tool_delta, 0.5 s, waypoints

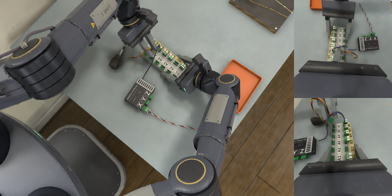R 91 845 312, -61 59 52, 65 0 76, 70. L 19 778 341, 44 82 -37, -65 0 -76, 14. Camera 863, 0 97 23, 100 0 0

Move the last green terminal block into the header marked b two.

R493500504500498500490 L555472499500500500486
